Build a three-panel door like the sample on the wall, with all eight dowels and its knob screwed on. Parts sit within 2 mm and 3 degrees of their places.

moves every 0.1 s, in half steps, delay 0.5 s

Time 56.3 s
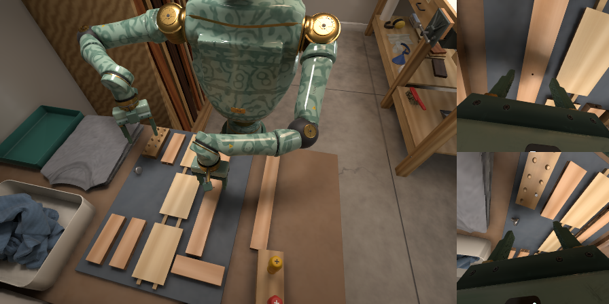C553 R423654381510597476593500537080e376601454 L485679345500600500403500523072e555631363

hold
L500498500498500500460
L500498500500500500460
L502500502500500500460
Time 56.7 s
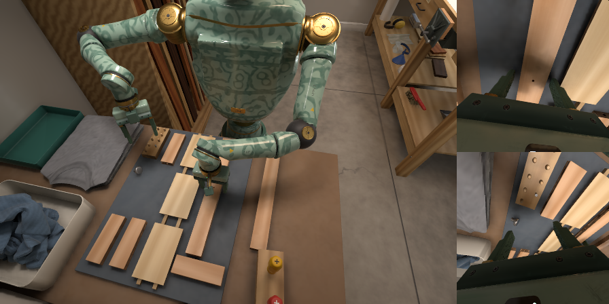C553 R423654381510597476593500537080e376601454 L485684346500600500403500523072e555633365

L502500502500500500490
L500500502500500498490
L500500500500500500490
L500500500500500500500
hold
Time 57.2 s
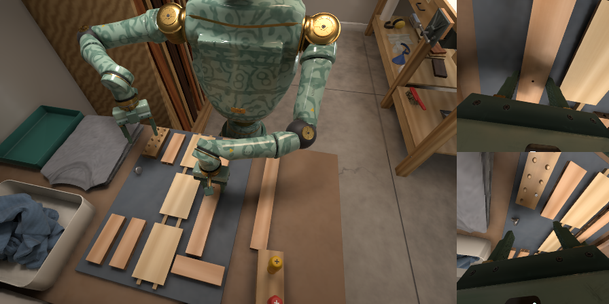C553 R423654381510597476593500537080e376601454 L485684346500600500403500523049e555633365

hold
hold
hold
L500476502
